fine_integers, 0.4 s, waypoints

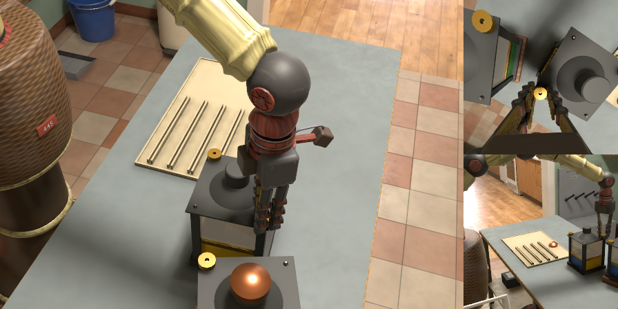R 794 -82 196, 0 0 -100, -72 69 0, 23. Base. Camera 977 -569 881, -31 62 -72, 88 47 2
79393,-8158,19577,12322,-28895,-9,2326,0,0,0

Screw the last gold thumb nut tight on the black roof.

79416,-8250,19282,1592,-31451,53,3642,-10,0,1
